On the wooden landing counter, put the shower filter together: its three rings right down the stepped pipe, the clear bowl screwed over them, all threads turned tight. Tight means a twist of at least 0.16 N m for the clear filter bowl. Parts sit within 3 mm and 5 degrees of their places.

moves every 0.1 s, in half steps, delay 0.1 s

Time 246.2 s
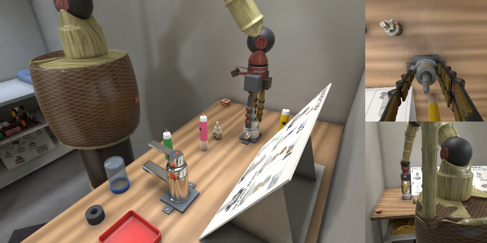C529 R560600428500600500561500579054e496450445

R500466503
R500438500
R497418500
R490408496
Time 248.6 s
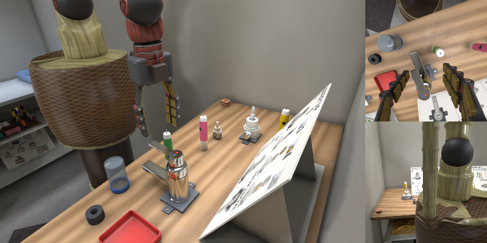C529 R479570372501600501580499560074e443414418

R409500440499510501500
R409502440497510503500
R411504439497510503500
R412510440499510501500
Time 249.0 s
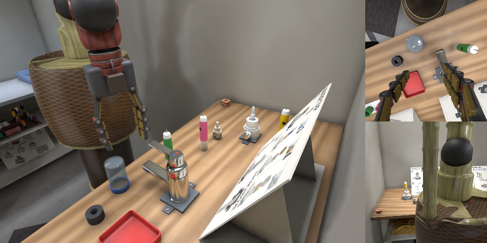C529 R460570359501600500584499554074e433415411

R415520443499508501500
R426540452
R444558465
R468580481
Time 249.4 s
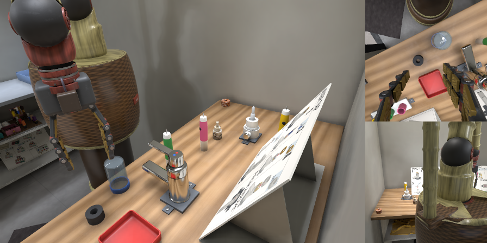C529 R442574346501600500587499549074e424419402

R487594493
R497596500499500501500
R501588501
R500566503
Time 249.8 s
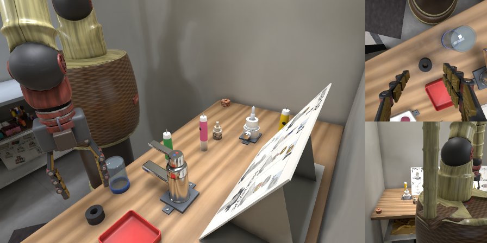C529 R438593343500600501587499549074e424432391

R500542503
R500520500
R500508503
hold
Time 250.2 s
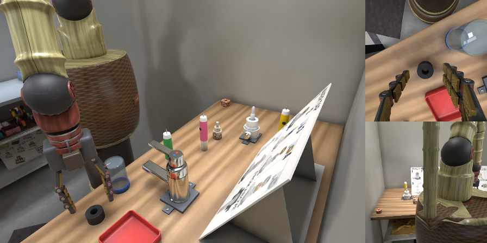C529 R438603343500600500587500549074e426440386

hold
hold
R499504499
R499510499
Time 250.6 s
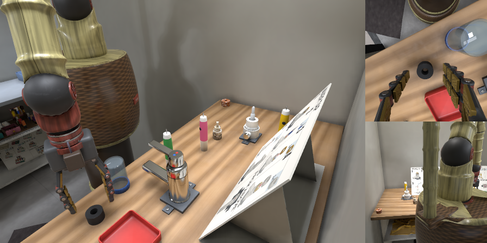C529 R438603343500600500587500549074e426440386

R499512499
R500510497
R499510496
R497512500
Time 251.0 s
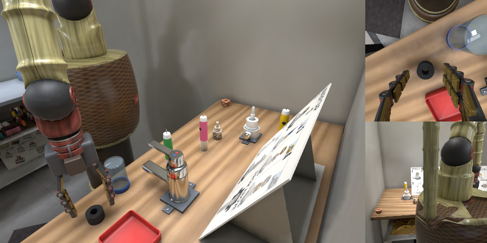C529 R438606342500600500587500549074e426442385

R497512503
R500510503
R499510501
R499512501
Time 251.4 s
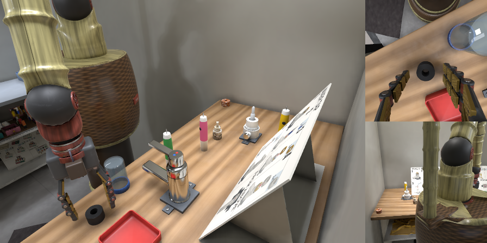C529 R438608342500600500587500549074e426444384

R499512501
R499512501
R499512501
R499512501
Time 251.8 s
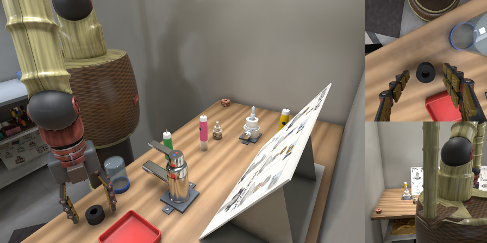C529 R438611342500600500587500549074e427446383

R499510501
R499510501
hold
R498502504
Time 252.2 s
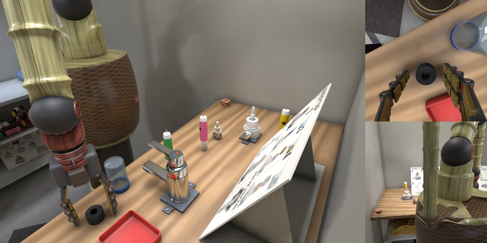C529 R438613342500600500587500549074e427448382

hold
hold
R499500501500500500464
hold
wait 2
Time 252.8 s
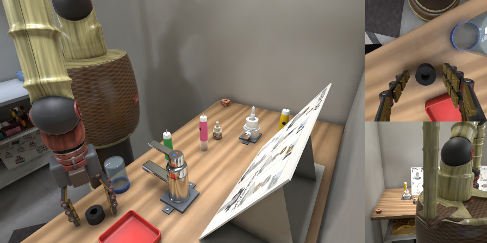C529 R438613342500600500587500549074e427448382

hold
hold
hold
hold
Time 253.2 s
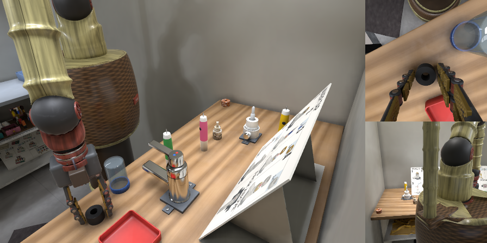C529 R438613342500600500587500549046e427448382

hold
R499500501500500500494
hold
hold
hold
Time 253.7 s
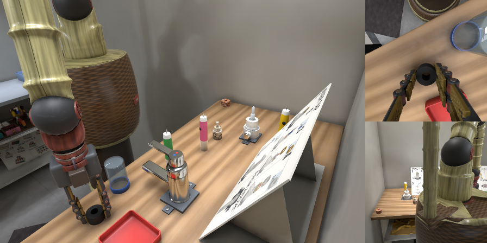C529 R438613342500600500587500549041e427448382

hold
hold
hold
R497482503
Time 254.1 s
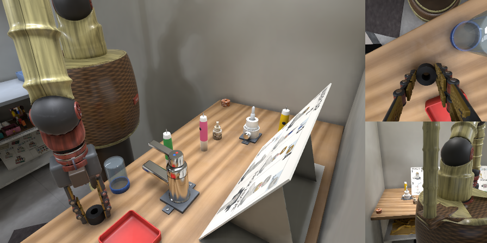C529 R438613342500600500587500549041e427448382

R497460503
R499432501
R500412503
R501398501
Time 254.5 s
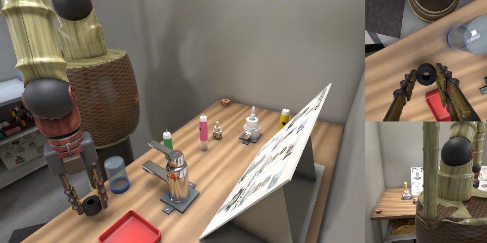C529 R438602342500600500587500549041e426442386

R506394506
R519398517
R539408529
R558428544501498501500
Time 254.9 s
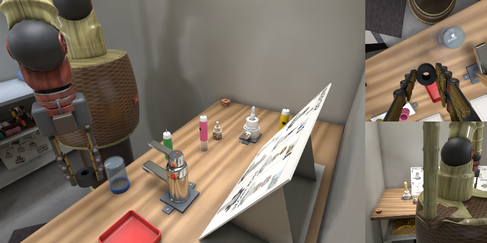C529 R441580345500600499587500549041e424425397

R574446554500496500500
R583464561501494499500
R586478564501490499500
R589490564501488499500
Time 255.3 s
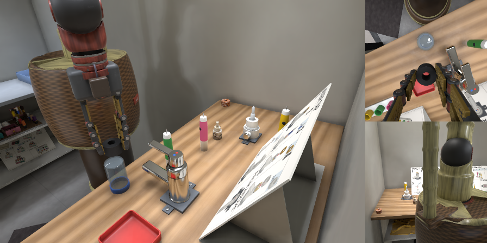C529 R458569356500600499585501552041e431415409

R590496566501490499500
R589498567501490499500
R589500567501488499500
R589502567501488499500
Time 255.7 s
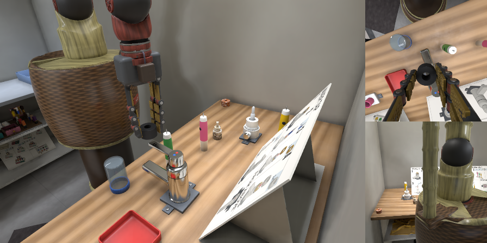C529 R477568370499600499581501559041e441414418

R590502566501490499500
R590500566501490499500
R590500566502490496500
R589502567502488496500
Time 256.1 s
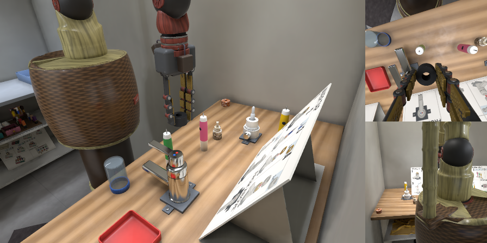C529 R497568384499600499576501565041e451415425

R589502567501488499500
R590502566501490499500
R590502566501490499500
R590500566501488499500
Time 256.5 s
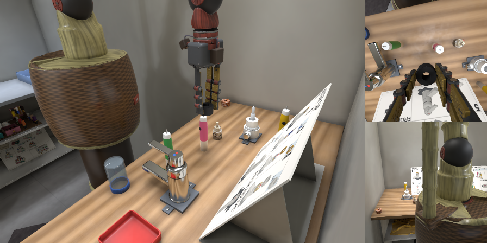C529 R517568398499600499571501571041e461417432

R590500566501488499500
R590504566501490499500
R590506566500490497500
R589506564500490497500
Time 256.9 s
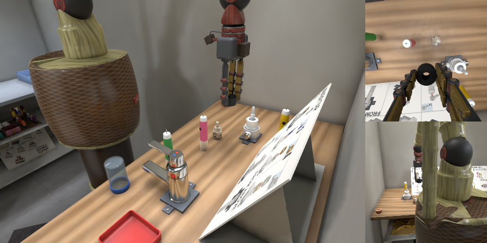C529 R537568412499600500565501576041e471421439

R588510563
R581516558501496499500
R570522550
R545528532
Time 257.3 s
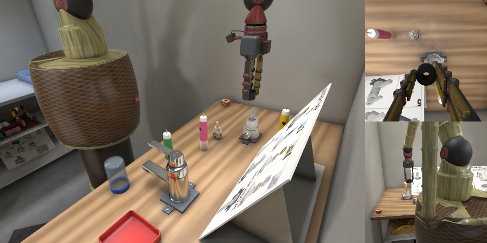C529 R555571425499600500561501579041e482428446

R521526516
R504516504
hold
hold
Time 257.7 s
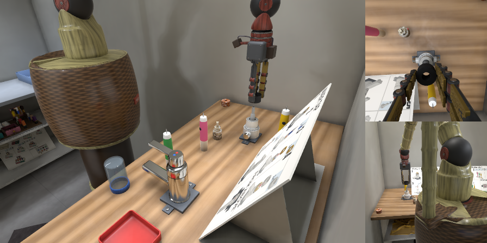C529 R560575428500600500561500579041e487433448

hold
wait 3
R499502499
hold
hold
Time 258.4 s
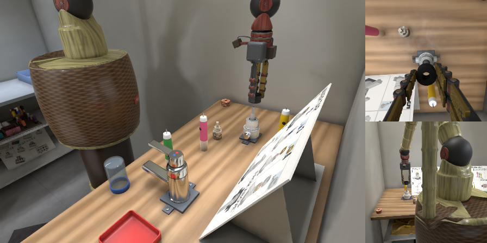C529 R560575428500600500561500579041e487434448

hold
hold
R496512501
R496524501
R497530500
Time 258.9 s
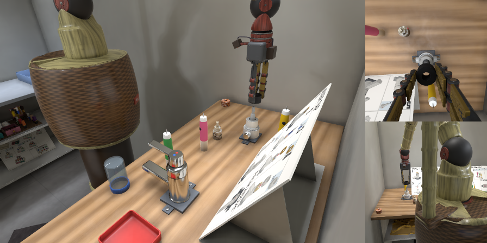C529 R560576428500600500561500579041e487434448

R497528500
R497532500
R497536500
R497540500
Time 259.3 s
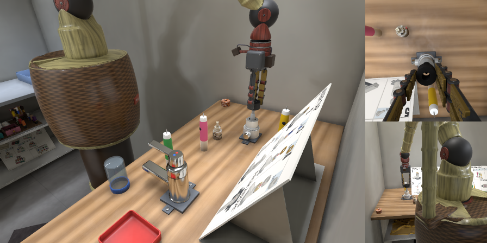C529 R560583428500600500561500579041e490438447

R497542500
R499534501
R497526500
R497518500
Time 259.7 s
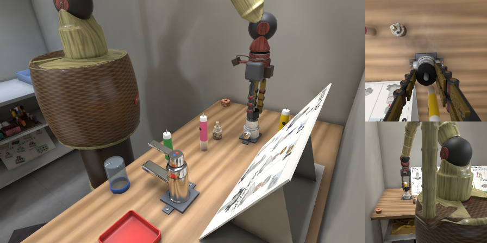C529 R560591428499600500561500579041e493444446

R497514500
R500508500
hold
hold
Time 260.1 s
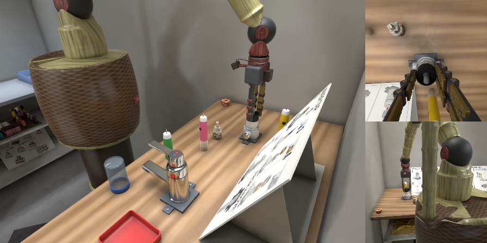C529 R560593428500600500561500579041e493446446

R500500500
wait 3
R497500500
hold
hold
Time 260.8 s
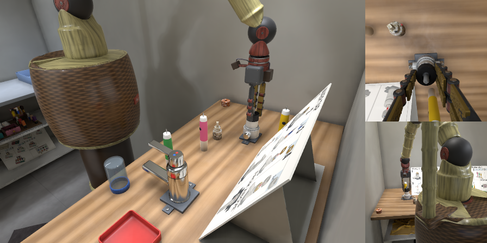C529 R560593428500600500561500579041e493445446

hold
R499500501500500500513
hold
hold
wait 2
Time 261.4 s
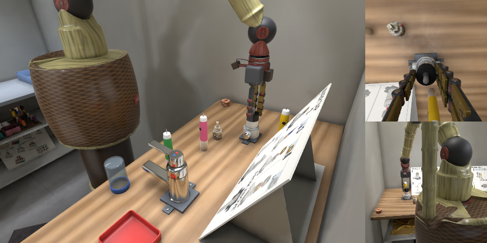C529 R560593428500600500561500579048e493445446

hold
hold
hold
R497486500
R497468503
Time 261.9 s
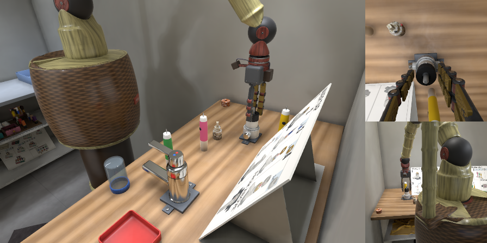C529 R560593428500600500561500579054e493445446

R497442514
R494426531
R490428551
R487442562500498500508
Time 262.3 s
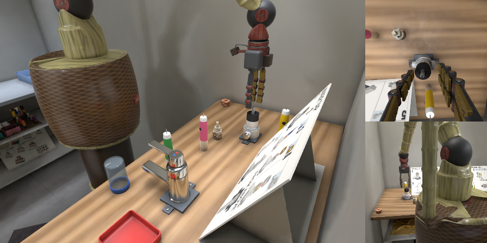C529 R559580433501600500561500579054e489437449

R489462563500488500500
R490476556500476500500
R489486552500468500500
R490488551501464499500
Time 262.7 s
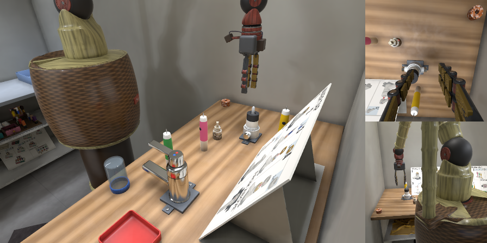C529 R557572446501600499551500586058e484429457

R490490554501464499500
R490494554501466499500
R490496554501466499500
R490498554501464499500
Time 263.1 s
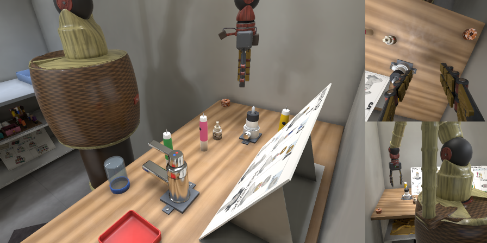C529 R555570458502600500526500597062e482426463

R489500555500464497500
R490500554500466497500
R490500554501466499500
R490504554501464499500
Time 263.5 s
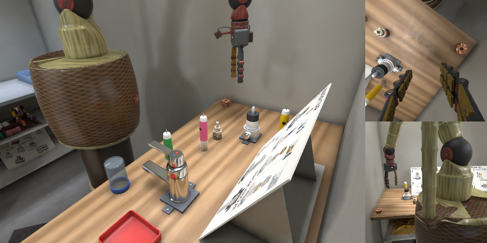C529 R554570470504600500500500600062e481424469

R490506554501464499500
R490506554501466499500
R490510551502466496500
R490512551502464496500
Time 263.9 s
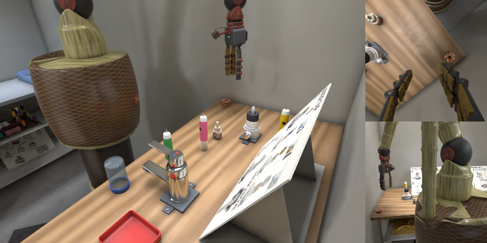C529 R552571482505600502473500596062e480424475

R488516551501464499500
R490520551501468499500
R490532554501480499500
R490544556501492499500
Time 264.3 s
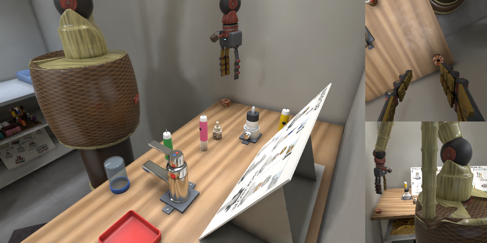C529 R550575493506600503450500587062e480425481

R490568551
R491588537
R494594517
R497584503
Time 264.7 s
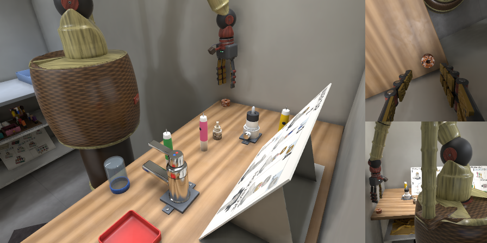C529 R549591503506600503449500586062e486435488

R497562497
R496540496
R499518499
hold
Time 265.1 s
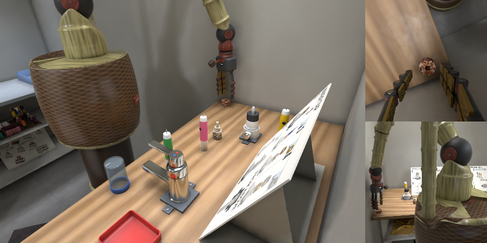C529 R549603504506600504449500586062e491445490

R499500499
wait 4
R499500496
hold
hold
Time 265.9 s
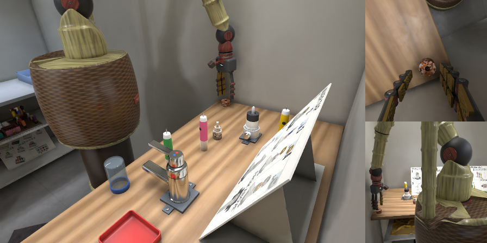C529 R549604503506600504449500586062e492445489

hold
R497502500
R497506500
R497510500
R496512498
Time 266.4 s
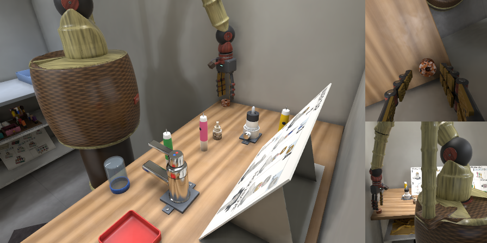C529 R549604503506600504449500586062e492446490

R496512498
R496512498
R497512500
R499512499
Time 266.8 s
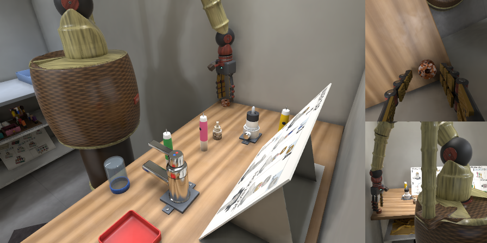C529 R548607504506600504449500586062e493448490

R499512499
R499510499
R497510500
R496512498
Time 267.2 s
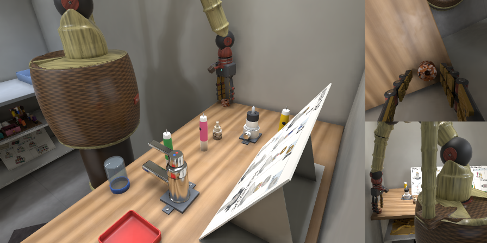C529 R549609504506600504449500586062e494450490

R496512498
R496512498
R497512500
R497510500
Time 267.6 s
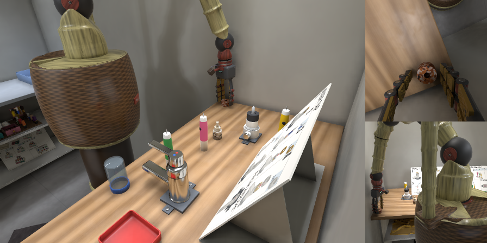C529 R548612504506600504449500586062e494452490

R499506499
hold
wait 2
R497500500500500500476
hold
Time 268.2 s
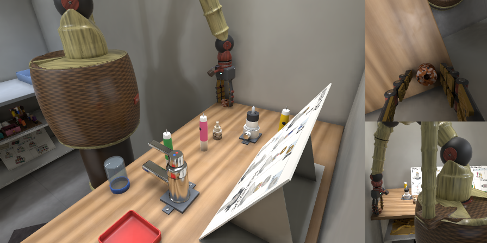C529 R548613504506600504449500586062e495453491

hold
hold
hold
hold
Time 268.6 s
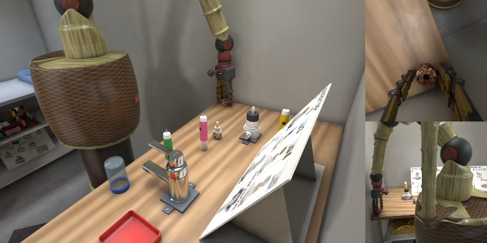C529 R548613504506600504449500586050e495453491

hold
R497500497500500500494
hold
hold
R499500499
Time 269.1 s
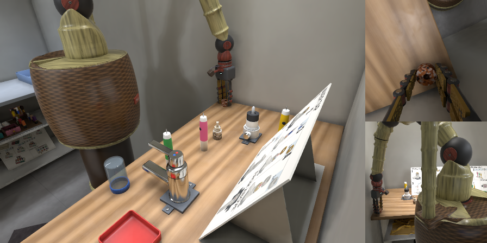C529 R548613504506600504449500586041e495453491

hold
hold
hold
hold
R499482499
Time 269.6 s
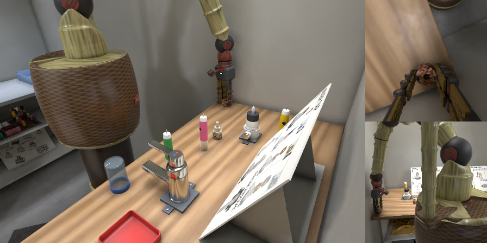C529 R548613504506600504449500586041e495453491

R499460499
R499434499
R496418498
R499402499
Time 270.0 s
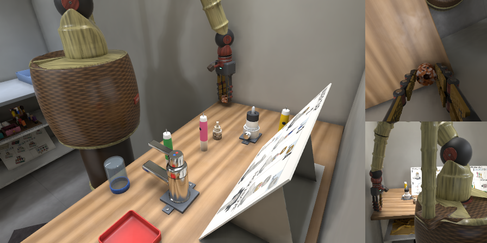C529 R548605504506600504449500586041e492446490

R500398494
R503400477
R505410459
R505430448500504500500
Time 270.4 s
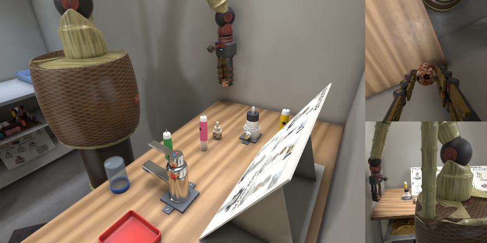C529 R548584502507600504449500586041e483431487

R507452444499512501500
R507470444499522501500
R508478445500530500500
R506484445500534500500
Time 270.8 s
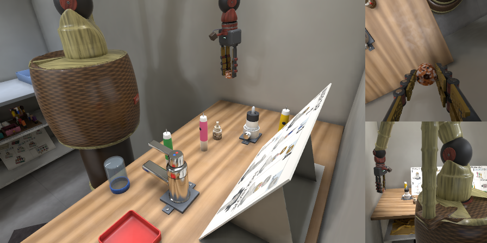C529 R550572491506600503457500590041e479424480

R504486444500536500500
R506490442497536500500
R507492444497536500500
R507496444500534500500
